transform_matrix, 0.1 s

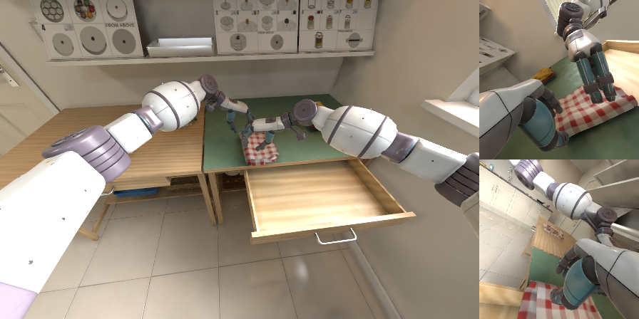R 765 -150 854, 11 33 -94, 33 88 35, 36, tips 21 30 153, 30 86 155, 6 86 154. L 897 -122 861, 1 -16 -99, -7 98 -16, 42, tips 21 -27 153, 30 -89 155, 6 -90 155. Base. Head -9 46. Camera 235 -12 1323, 69 -10 -72, -15 -99 0
right matrix: -0.938 0.327 0.114 0.765 0.346 0.880 0.326 -0.150 0.006 0.346 -0.938 0.854; gripper: 0.036; thumb: 0.021 0.030 0.153; index: 0.030 0.086 0.155; middle: 0.006 0.086 0.154
left matrix: -0.997 -0.073 0.013 0.897 -0.074 0.984 -0.161 -0.122 -0.001 -0.161 -0.987 0.861; gripper: 0.042; thumb: 0.021 -0.027 0.153; index: 0.030 -0.089 0.155; middle: 0.006 -0.090 0.155
base: 0.000 0.000 0.000
head: -0.150 0.799

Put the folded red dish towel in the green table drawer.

right matrix: -0.955 0.288 0.073 0.765 0.297 0.914 0.276 -0.145 0.013 0.286 -0.958 0.854; index: 0.030 0.086 0.154; middle: 0.006 0.087 0.154
left matrix: -0.997 -0.072 0.014 0.896 -0.074 0.984 -0.161 -0.124 -0.002 -0.162 -0.987 0.857; gripper: 0.043; thumb: 0.022 -0.026 0.153; middle: 0.006 -0.089 0.155
head: -0.152 0.799
